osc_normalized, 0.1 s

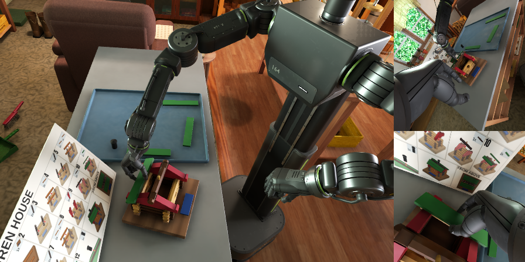R 622 -71 121, -21 47 -86, 60 -63 -49, 19, tips 12 17 105, 12 60 106, 5 38 52, -8 36 47, -18 35 43. L 408 256 326, 4 1 -100, -42 91 -1, 17, tips 12 -18 104, 12 -60 105, 6 -36 62, -8 -34 55, -18 -33 50. Base. Camera 793 385 861, -44 -53 -72, -83 55 11

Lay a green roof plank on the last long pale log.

[0.000, 0.000, 0.000, 0.000, 0.000, 0.000, 0.49, 0.000, -0.006, 0.001, -0.001, 0.006, 0.001, 0.000, 0.000, 0.000, 0.000, 0.000, 0.000, 0.000, 0.000, 0.000, 0.000, 0.000, 0.000, 0.000, 0.000, 0.000, 0.58, 0.000, 0.000, 0.000, 0.000, 0.000, 0.000, 0.000, 0.000, 0.000, 0.000, 0.000, 0.000, 0.000, 0.000, 0.000, 0.000, 0.000, 0.000]
